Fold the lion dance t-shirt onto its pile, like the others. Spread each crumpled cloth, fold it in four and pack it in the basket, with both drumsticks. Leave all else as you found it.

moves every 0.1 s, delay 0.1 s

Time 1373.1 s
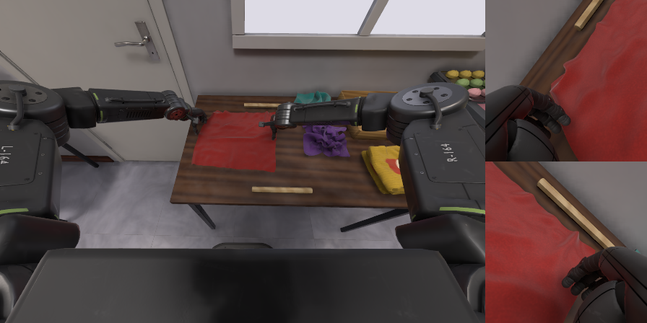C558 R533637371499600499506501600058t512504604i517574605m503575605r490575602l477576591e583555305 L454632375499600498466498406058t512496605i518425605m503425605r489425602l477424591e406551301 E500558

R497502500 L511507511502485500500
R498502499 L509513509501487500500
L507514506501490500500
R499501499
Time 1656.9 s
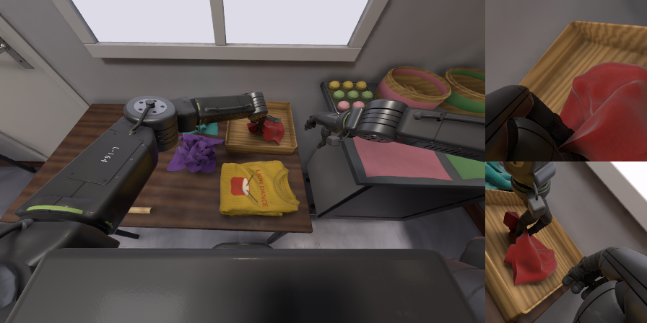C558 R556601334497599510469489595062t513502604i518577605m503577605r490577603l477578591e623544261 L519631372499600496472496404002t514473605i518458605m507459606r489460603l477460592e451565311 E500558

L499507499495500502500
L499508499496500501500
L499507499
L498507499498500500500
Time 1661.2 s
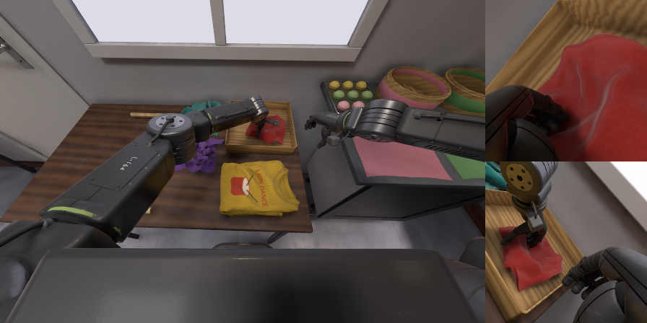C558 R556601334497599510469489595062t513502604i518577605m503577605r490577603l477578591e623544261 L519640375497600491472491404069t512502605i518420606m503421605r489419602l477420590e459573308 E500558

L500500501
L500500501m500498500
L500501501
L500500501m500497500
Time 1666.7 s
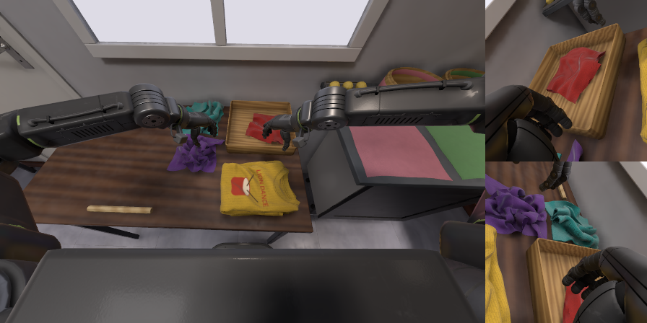C558 R525603330500600500429500571062t513502604i518577605m503577605r490577603l477578591e607536285 L470603333501600500430501429049t513492605i518429606m503429605r489429602l478430593e386555283 E500558

hold
hold
R501500499 L501499499
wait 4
B499505500
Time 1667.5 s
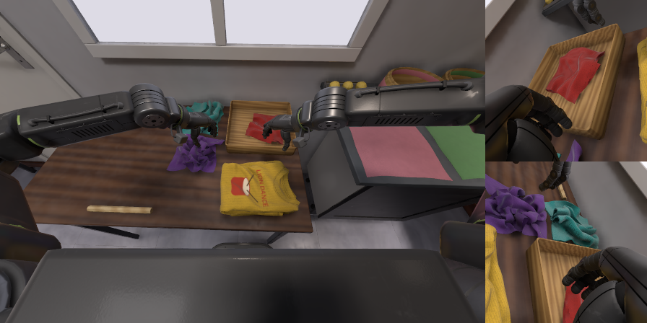C558 R525603330500600500429500571062t513502604i518577605m503577605r490577603l477578591e608536285 L470603333500600500430500429049t513492605i518429606m503429605r489429602l478430593e386555283 E500558

B497516500
B495530500
B493543501
B492553501
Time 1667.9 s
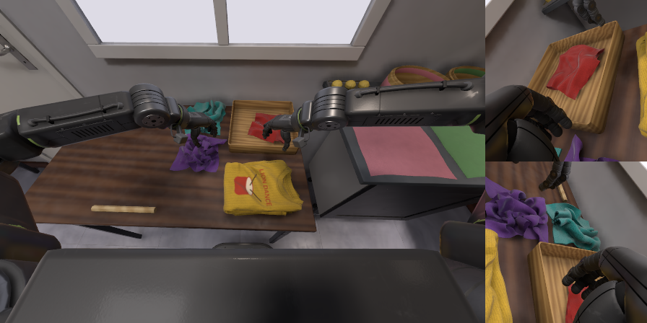C558 R524603329499600499429500571062t513502604i518577605m503577605r490577603l477578591e605536285 L469603332500600500430500429049t513492605i518429606m503429605r489429602l478430593e383555282 E500558

L497500499500500500500 B490560501
B490562500
B490561500
B491555501
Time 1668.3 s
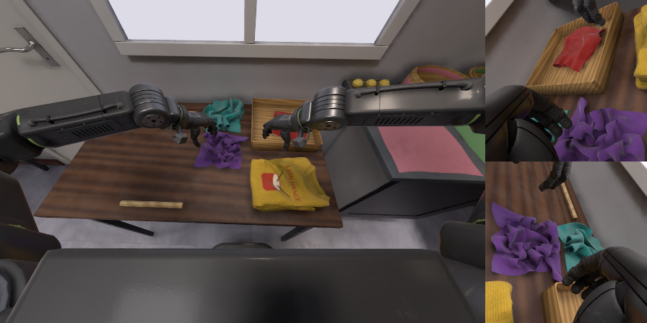C558 R525603329500600500429500571062t513502604i518577605m503577605r490577603l477578591e605536284 L470603332500600500430500429049t513492605i518429606m503429605r489429602l478430593e383555282 E500558

B492546501
B495534501
B497521500
hold
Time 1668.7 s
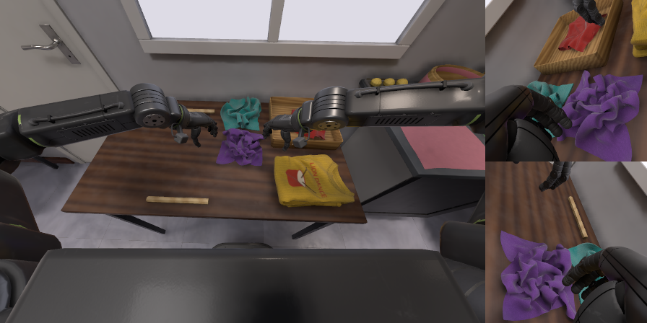C558 R526603330500600500429501571062t513502604i518577605m503577605r490577603l477578591e608536285 L471603333501600500430500429049t513492605i518429606m503429605r489429602l478430593e386555283 E500558

hold
hold
hold
hold
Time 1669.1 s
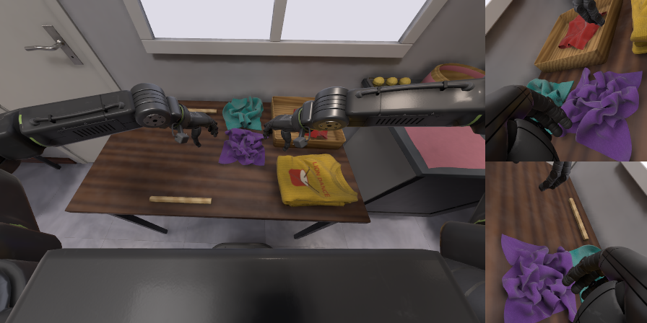C558 R525603330500600500430500571062t513502604i518577605m503577605r490577603l477578591e607536285 L470603333500600500430500429049t513492605i518429606m503429605r489429602l478430593e385555283 E500558

hold
hold
hold
R497506502500503500500t500504500i500498500m500498500r500499499l500499500 L505506502500498500500t500498500i500501500m500502500r500502500
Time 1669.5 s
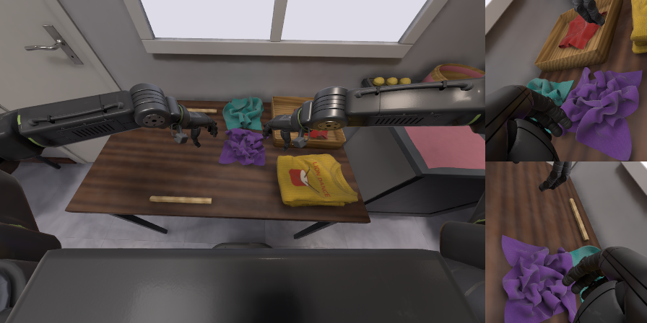C558 R525603330500600500429500571062t513502604i518577605m503577605r490577603l477578591e608536285 L470603333500600500430500429049t513492605i518429606m503429605r489429602l478430593e386555283 E500558

R493513506500507500500t500509500i500493500m500492500r500493499l500493501 L509513506500495500500t500495500i500503500m500505500r500505500l499499499
R489522510500511500500t500512500i500488500m500488500r500489500l500492501 L513521510500493500500l499499499
R487528512501514500500t500506500i500489500m500490500r500490500l500493501 L516528513500491500500t500500499i500501500m501500500l499500499
R486534513501515500500t500504500i500495500m500495500r500495500l500494500 L518533514501490500500t500494499i500503499m500502499l499501498
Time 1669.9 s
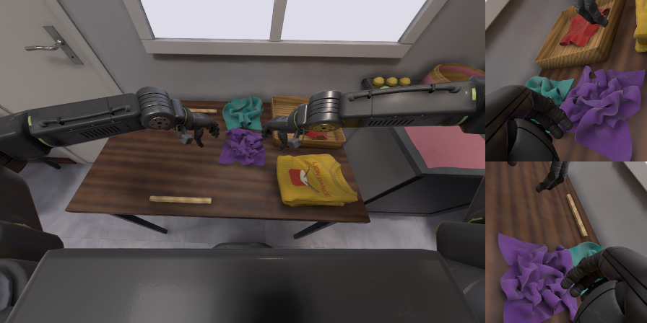C558 R524606331500600499433501574048t513510604i518570605m503570605r490570602l477572592e606537288 L472606334500600500432500427043t513488605i517432606m503433605r489433602l477431593e388556286 E500558

R486538513501515500500m500499500r500497500 L519538514501489500500t500499500i500502500m500501500l499494498
R486541512501514500500t500511499i500495499m500497499 L517541512501490500500t500496500i500502500m500502500l500500498
R488542510501513500500t500499500i500499500m500499500e479531519 L515542511501490500500t500502500
R490542508501512500500t500507499i500495499m500497499e480530515 L512542509501491500500e514519509
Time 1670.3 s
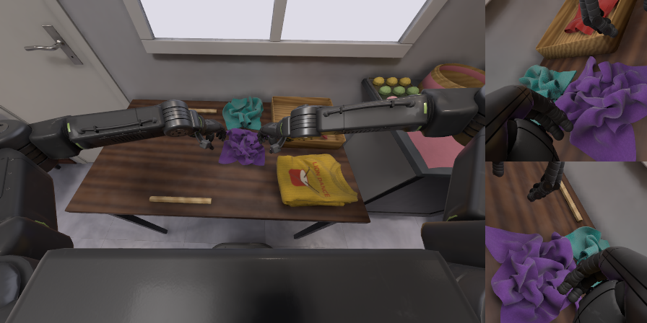C558 R519617335500600499445501584036t513515604i518564605m503564605r490564602l477566592e600545294 L477616339500600500440500420038t513485604i517434606m503434605r489434602l477429592e394563291 E500558

R492540507501510501500t500497500i500502500m500501500e482528512 L510541507501492500500t500502500e518522509
R494536505501508501500e486526509 L508537505500494500500m500499500e515521506
R496530503m500501501e489523506 L506531503500496501500e512520503
R498520501500503500500t500498501 L504521501e508513502
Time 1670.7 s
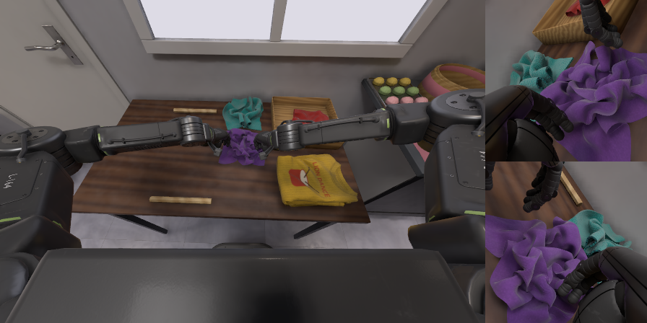C558 R517629338500600500455500589034t513517604i518563605m503563605r490564602l477566592e594554298 L481629341500600500447500415039t513487604i517434606m503435605r489434602l477432592e399570293 E500558

R499511500 L502511500501498500500
hold
L500501499
L500500499500500500500
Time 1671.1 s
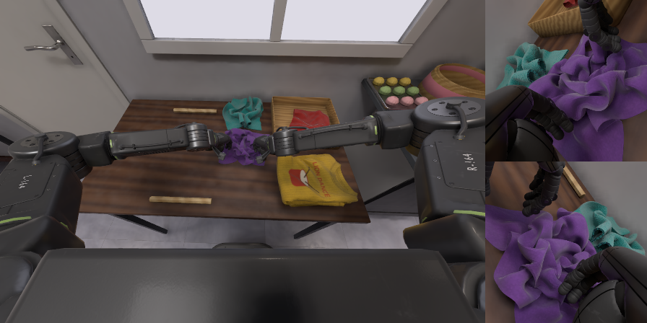C558 R516634339500600500458500591036t513515605i518564605m503564605r490564602l477566592e592558299 L482634342500600500450500414040t513487604i517434606m503434605r489434602l477432592e401573294 E500558

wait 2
L500499499
hold
R501501497501501500500 L499501498
R502502496501502500500 L499503498
R502504494500503500500 L498505497
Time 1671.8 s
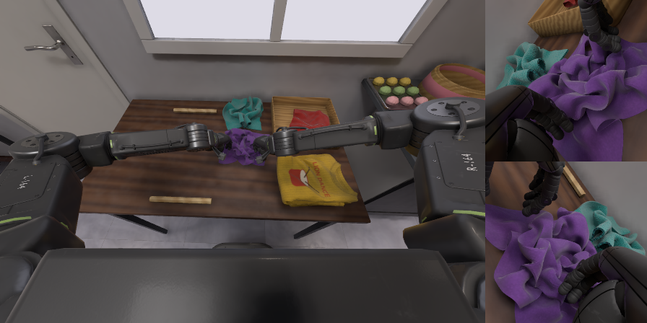C558 R516635339500600500458500591036t513515605i518564605m503564606r490564602l477566592e592558299 L482635342500600500450500414040t513487604i517434606m503434605r489434602l477432592e401573294 E500558

R503506494500504500500 L498506497
R502507495500504500500 L498507497
R502509496500504500500 L499508498
R501510498500504500500 L500509499
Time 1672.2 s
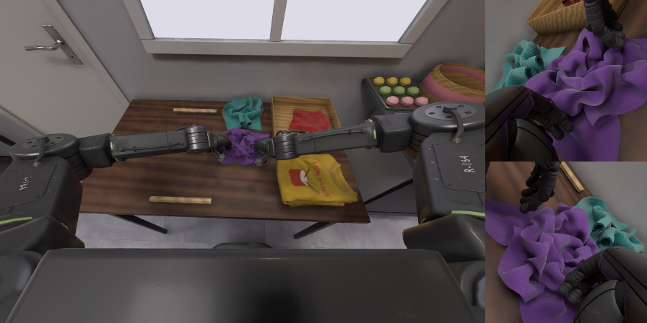C558 R517636337500600500461500592036t513515605i518564605m503564606r490564602l477566592e593560299 L481636341500600500450500414040t513487604i517434606m503434605r489434602l477432592e401574293 E500558

R500510500 L500509500
R498509502 L501508501
R498508503500501500500 L501507501
R497507504 L501507501
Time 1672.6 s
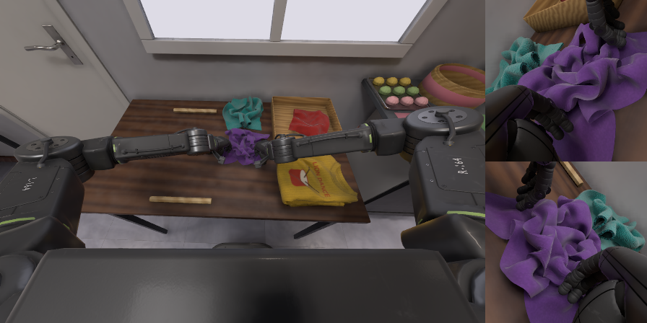C558 R517639337500600500464500593036t513515605i518564605m503564606r490564602l477566592e592562299 L481639341500600500450500414040t513487604i517434606m503434605r489434602l477432592e402575293 E500558

R498505505 L501506500
hold
hold
R500500500
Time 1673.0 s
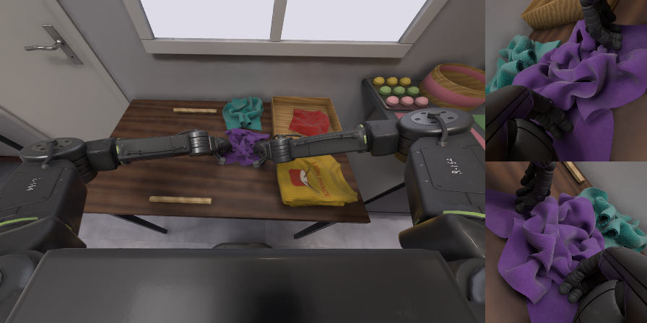C558 R516641339500600500465500593036t513515605i518564605m503564605r490564602l477566592e591564299 L482641342500600500450500414040t513487604i517434606m503434605r489434602l477432592e402576293 E500558

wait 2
R500500499 L500500499
R500501499 L500501499
R500502499 L500503499
R500503499 L500504500
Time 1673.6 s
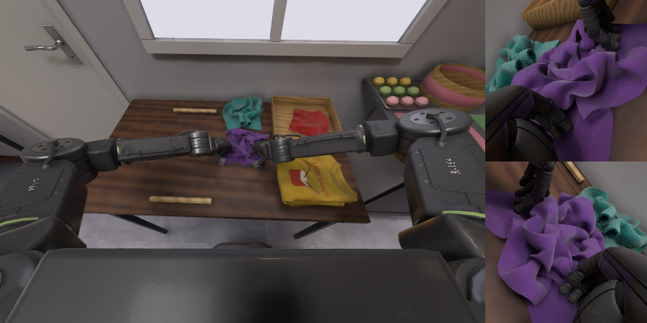C558 R516642339500600500465500594036t513515605i518564605m503564605r490564602l477566592e591564299 L482642342500600500450500414040t513487604i517434606m503434605r489434602l477432592e402577293 E500558

R500503499 L500505500
R500503499 L500505499
L500505499
R500502499 Li500499500
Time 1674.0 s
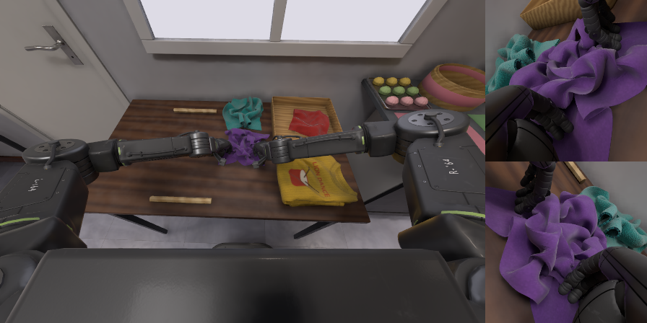C558 R516643339500600500465500593036t513515605i518564605m503564605r490564602l477566592e590565300 L482642342500600500450500414040t513487604i517435605m503434605r489434602l477432592e403577293 E500558

R500502500 L500504499
R500503500
Lt500500501m500500501
hold
Rm500501500
Li501499500
Rt500501499
hold
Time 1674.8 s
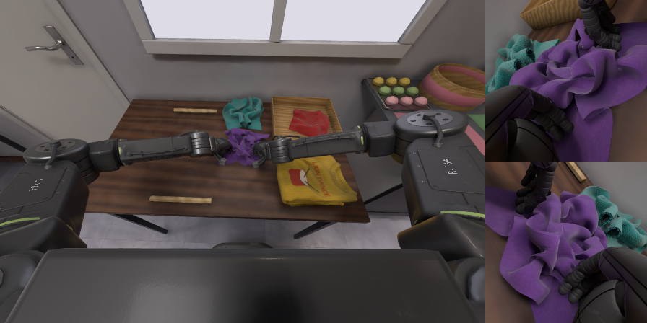C558 R516643339500600500465500593036t512515605i518564605m503563605r490564602l477566592e590565300 L482642343500600500450500414040t512487605i518435605m503435605r489434602l477432592e403577294 E500558

Li500499500
Rt500503500i500498500m500499500r500497500l500497500 Lt500497500i500502500m500503500r500503500l500503500
Rt500508501i500493501m500493501r500492500l500491500 L499503499t500491500i499508500m500508500r500509500l500509500
Rt500504501i500496501m500497501r500495500l500495500 Lt500487500i499512500m500512500r500512500l500512500
Rt501512498i500494499m500498500r500496500l500496500 Lt501490499i500509500m500508500r500505500l500505500
Rt502523493i500487497m500493498r500495500l500495500 Lt501486497i500506499m500503499r500505500l500505500
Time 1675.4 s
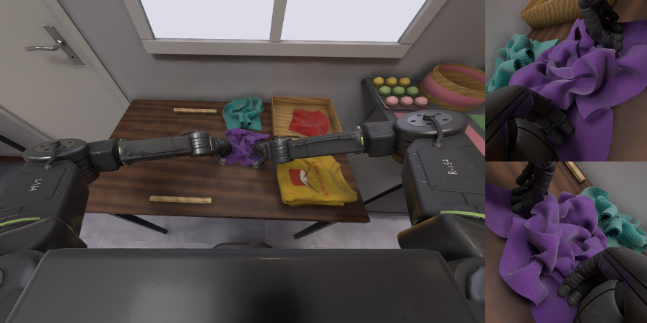C558 R516643340500600500465499593028t512519605i517560606m503559605r490558602l477559592e590565300 L482642342500600500450500414029t512483605i517440605m503442605r489441602l477440592e403577294 E500558

R501502499t503529488i500483495m500491497 L500503500501500500500t503476492i500511497m500506498r500506500l500505500
Rt503521491 L500502499t503471488i499514495m500507497
R501501498i499491497m500494499r500496500l500496500 Lt503479491m500507498
Rt502509496i499491497 L500501498t501491496i500507498m500504499r500503500l500503500
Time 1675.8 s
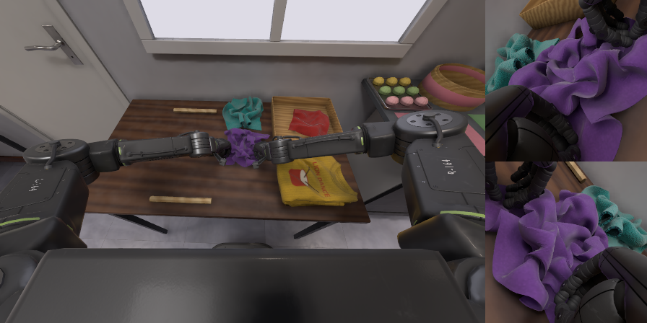C558 R516643339500600500465500593000t514540598i518550603m503553603r490554602l477555592e590565299 L482643342500600500450500414000t514460599i517453603m503450603r489448603l477447592e403578293 E500558

R500502499t501509497r500496500l500497500 Lt501498500i500505498m500502500r500503500l500503500
Rt501507498i500492498r500497500l500497500 L500502499t500502502i500504499m500501501r500503500l500504500
Rt501503500i500494499m500497500r500497500 Lt500505503i500503500m500500501r500503500
Rt500500501i500496499l500497500 L500503499t500507504i500501501l500503500
